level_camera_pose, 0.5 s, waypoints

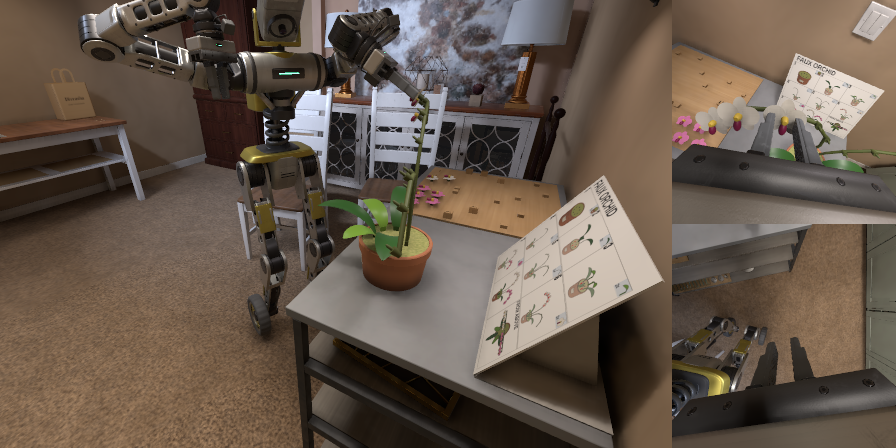R -292 79 860, 8 99 -12, -47 -7 -88, 19. L 181 67 798, 78 58 -25, -30 -2 -96, 26. Base. Camera 1244, 0 46 89, 100 0 0
R427520465508599488453493412019 L545517450578558475470498404026 B500500500

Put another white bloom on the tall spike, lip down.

L539511455575562475470498405026
